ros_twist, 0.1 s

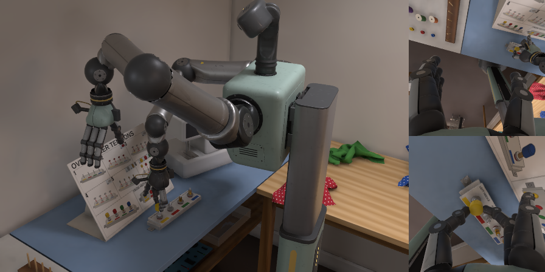R 397 68 82, 0 0 -100, 77 -63 0, 21, tips 0 -21 145, 23 87 141, 0 17 146, -23 78 145. L 409 341 428, 0 0 -100, 0 -100 0, 126, tips 0 76 145, 23 -74 147, 0 -74 147, -23 -74 147. Base. Camera -324 1325 1047, 36 -83 -43, -91 -41 2

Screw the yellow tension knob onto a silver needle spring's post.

right_twist: {linear: {x: 0.000, y: 0.000, z: 0.000}, angular: {x: 0.00, y: 0.00, z: 0.00}}
right_gripper: {position: 0.006}
right_thumb: {thumb_x: 0.000, thumb_y: 0.000, thumb_z: 0.000}
right_index: {index_x: 0.000, index_y: 0.000, index_z: 0.000}
right_middle: {middle_x: 0.000, middle_y: 0.000, middle_z: 0.000}
right_ring: {ring_x: 0.000, ring_y: 0.000, ring_z: 0.000}
left_twist: {linear: {x: 0.000, y: 0.000, z: 0.000}, angular: {x: 0.00, y: 0.00, z: 0.00}}
left_gripper: {position: 0.126}
left_thumb: {thumb_x: 0.000, thumb_y: 0.000, thumb_z: 0.000}
left_index: {index_x: 0.000, index_y: 0.000, index_z: 0.000}
left_middle: {middle_x: 0.000, middle_y: 0.000, middle_z: 0.000}
left_ring: {ring_x: 0.000, ring_y: 0.000, ring_z: 0.000}
cmd_vel: {linear: {x: 0.000, y: 0.000}, angular: {z: 0.00}}
